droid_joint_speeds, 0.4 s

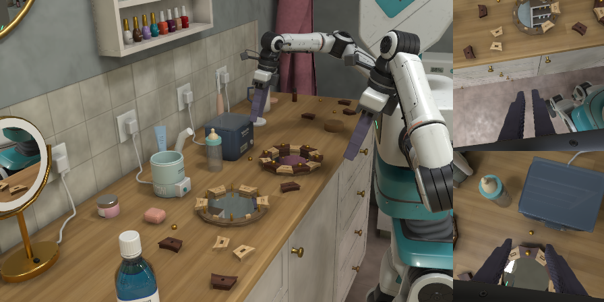R joints 122 44 -104 91 -74 86 55, 530 -223 170, 22 6 -97, -14 -99 -10, 62. L joints 155 80 -85 131 -43 115 -131, 227 299 269, 31 -9 -94, -28 -96 0, 14. Torso joints 395. Base. Camera 276 1338 715, 21 -90 -39, -98 -21 -5

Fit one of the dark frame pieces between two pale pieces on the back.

[0.12, 0.45, -0.11, -0.09, 0.10, 0.34, -0.29, 0.52, 0.00, -0.01, 0.00, -0.01, 0.00, 0.01, 0.00, 0.89, -0.004, 0.000, 0.000, 0.000]
